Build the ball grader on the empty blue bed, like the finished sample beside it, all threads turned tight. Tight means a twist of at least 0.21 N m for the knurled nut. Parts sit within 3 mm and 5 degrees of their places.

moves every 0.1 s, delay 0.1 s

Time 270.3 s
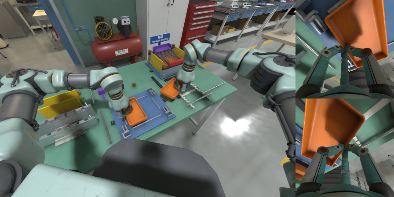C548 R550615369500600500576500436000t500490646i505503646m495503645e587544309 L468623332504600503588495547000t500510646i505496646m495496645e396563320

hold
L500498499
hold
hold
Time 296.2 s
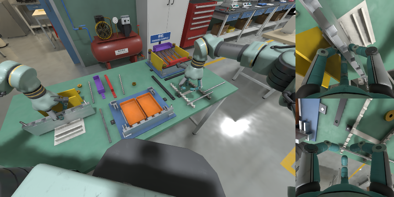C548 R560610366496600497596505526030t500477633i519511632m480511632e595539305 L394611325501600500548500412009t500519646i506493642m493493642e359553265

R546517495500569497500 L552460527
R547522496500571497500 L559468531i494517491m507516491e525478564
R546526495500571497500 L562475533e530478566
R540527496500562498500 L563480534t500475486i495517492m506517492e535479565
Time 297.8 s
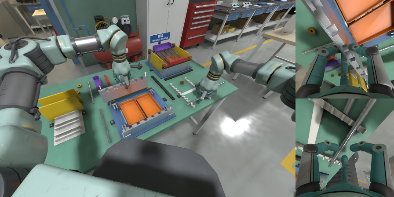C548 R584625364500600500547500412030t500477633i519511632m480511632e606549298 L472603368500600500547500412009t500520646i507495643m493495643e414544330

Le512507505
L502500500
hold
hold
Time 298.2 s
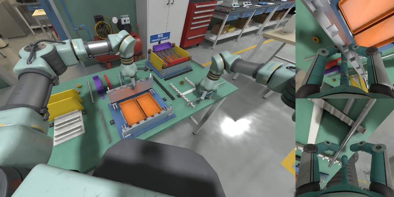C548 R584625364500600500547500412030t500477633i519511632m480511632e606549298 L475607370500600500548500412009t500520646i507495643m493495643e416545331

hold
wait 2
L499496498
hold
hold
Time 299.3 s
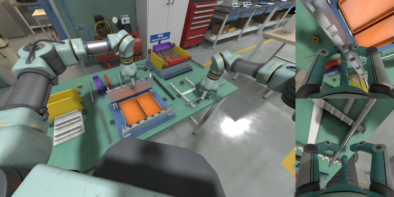C548 R584625364500600500547500412030t500477633i519511632m480511632e606549298 L475607370500600500547500412009t500519646i506493642m494493643e416545331

R500501498 L500495499t500478488i485514486m515514486
R500503498 L500496500499500501500
R500505498 L500498500
R499505498 L500500500
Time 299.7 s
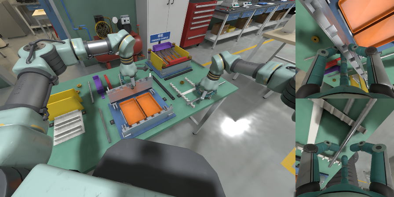C548 R584626364500600500547500412030t500477633i519511632m480511632e606550298 L475607370499600499547500412009t500519646i505493642m494493642e417545331

R500505498 L499502499
R500505498 L499503499
R500505498 L499503498
R500506498 L500502498
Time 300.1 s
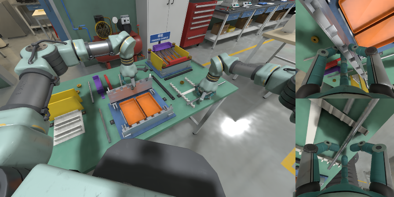C548 R584628364500600500547500412030t500477633i519511632m480511632e606551298 L475609371499600499547500412009t500519646i505493642m494493642e417546331

R500506498 L500502498
R500506498 L500503498
L500503499
L500504499i486515487
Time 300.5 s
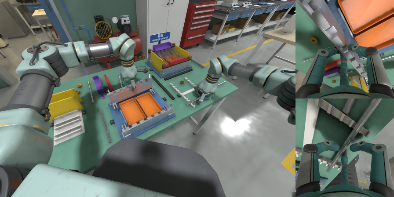C548 R584630364500600500547500412030t500477633i519511632m480511632e606553299 L475611371499600499547500412009t500519646i505493642m494493642e417548331

L500504499m516512486
L501504498
R500499499 L500506498
R500499499 L500496499t500477487i485513487
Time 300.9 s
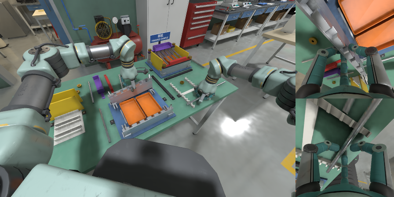C548 R584631364500600500547500412030t500477633i519511632m480511632e606553299 L475612371499600500548500412008t500519646i505493642m494493642e417549332

hold
hold
Li485513487
hold
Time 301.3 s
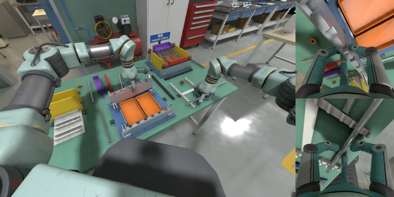C548 R583631364500600500547500412030t500477633i519511632m480511632e606553299 L475612371499600499547500412009t500519646i505493642m494493642e417548331

hold
L500489498
L501482498
L501475498
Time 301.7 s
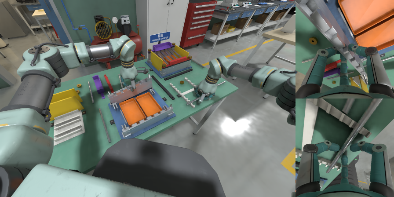C548 R584631364500600500547500412030t500477633i519511632m480511632e606553299 L475611371499600499547500412009t500519646i505493642m494493642e417547331

L501474498
L500480498
hold
L500493499
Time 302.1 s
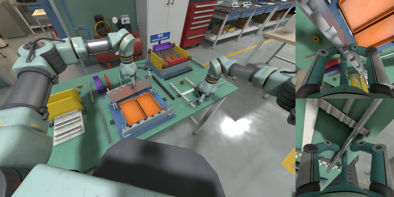C548 R584631364500600500547500412030t500477633i519511632m480511632e606553299 L475605371499600499547500412009t500519646i505493642m494493642e417544331

hold
hold
L500495498
L500495498499500500500
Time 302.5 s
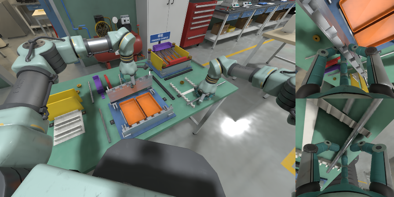C548 R584631364500600500547500412030t500477633i519511632m480511632e606553299 L475605371499600499547500412009t500519646i505493642m494493642e417544331

L501495498498500500500
L501496498497501500500
L501499498
L501501498
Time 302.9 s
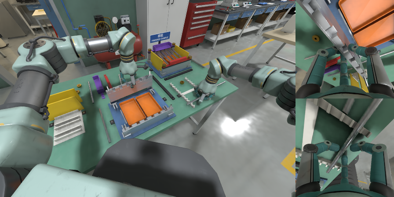C548 R584631364500600500547500412030t500477633i519511632m480511632e606553299 L475605371499600497547498412009t500519646i505493642m494493642e418543331

L500502498
L500502498
L500502498
L500503498
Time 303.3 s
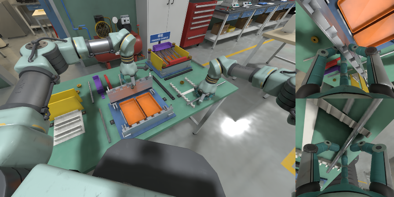C548 R584631364500600500547500412030t500477633i519511632m480511632e606553299 L475607371499600496547497412009t500519646i505493642m494493642e418545331

L500503498
L500502498
L500502498
L500502499
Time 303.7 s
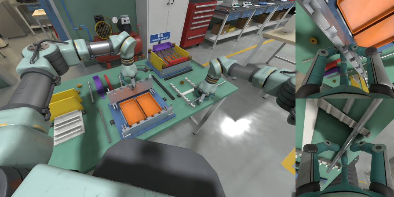C548 R584631364500600500547500412030t500477633i519511632m480511632e606553299 L475609370499600496547497412009t500519646i505493642m494493642e418546332

L500502499
L500502499
L501502498
L501503498
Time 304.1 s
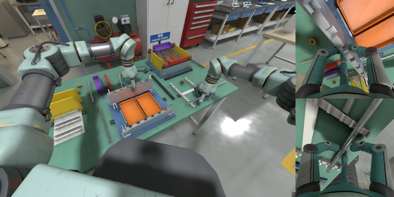C548 R584631364500600500547500412030t500477633i519511632m480511632e606553299 L475611371499600496547497412009t500519646i505493642m494493642e418547332

L501503498
L501503498
L500502499
L500500499
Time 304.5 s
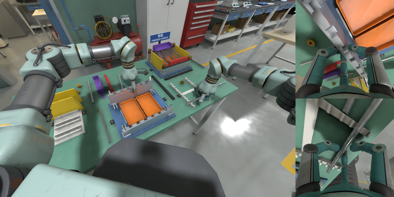C548 R584631364500600500547500412030t500477633i519511632m480511632e606553299 L475614370499600496547497412009t500519646i505493642m494493642e418549332

hold
L500497498
hold
hold
hold
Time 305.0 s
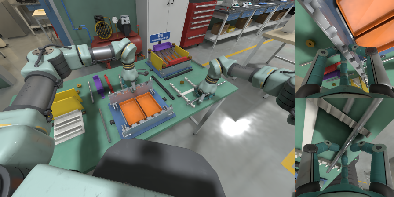C548 R583631364500600500547500412030t500477633i519511632m480511632e606553299 L475615371499600496547497412009t500519646i505493642m494493642e418549332

Rt500503500i497498500m504499500 L500499498t500483491i488510490m512510490
Rt500511500i490494500m510495500 Lt500494497i496504497m504504497
Rt500511500m510495500 Lt500501500i501500500m499500500
Rt500500499i498499499m502499499 Lt500502500i502499500m498499500
Rt500502495i496497494m504497494 Lt500503500i502499500m497499500
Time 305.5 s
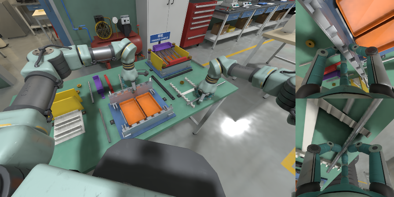C548 R583630364500600500548500412014t500484634i512507633m488508633e606552299 L475615371499600497547497412012t500521646i506492643m493492642e418550332

Rt500508492i490493489m510494489 Lt500503500i503498500m497498500
Rt500512492i487492488m513492488 Lt500506500i512496503m489496503
Rm510493492 Lt500503500i516495504m485495504
Rt500514492i490491493m509492494 Li513497503m488497503
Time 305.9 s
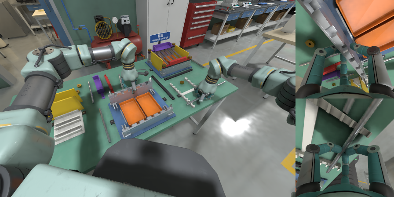C548 R583631364500600500547500412008t500483631i507506627m493506626e606553299 L475615371499600496547497412025t500526646i513489644m486489644e418550332

Li506499502
R500497498m509491494 L500497499m498500501
R500489498t500515490m509491492 L500488499
R500478498 L500477499
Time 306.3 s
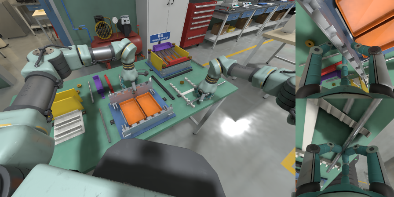C548 R583630364500600500547500412007t500483632i506506629m494506628e606552299 L475615371499600496547497412036t500526646i523487647m477487646e418550332

R500470498t500514491i490491490m510492491 L500470499
R500470498 L500470498
R499478499 L499480498
Rt500513492i491492491m508492492 L499489499
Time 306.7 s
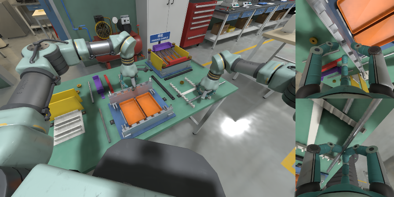C548 R584622364500600500547500412007t500484632i506507629m494507629e606547298 L475606371499600497547497412036t500526646i523487647m477487647e418544332

R499494500
Rt500512491i492492491 L500498499
Rt500512492i492492492
Rm507493493
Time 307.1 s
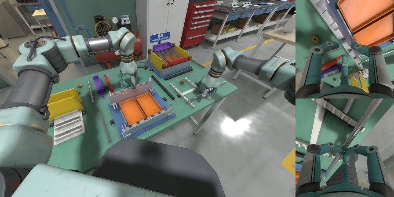C548 R583621364500600500547500412007t500484632i506507629m494507629e606546298 L475605371499600496547497412036t500526646i523487647m477487647e418543332

hold
hold
R499498498
Rt500511492i493493492
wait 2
Lt500501500i501500500m499500500
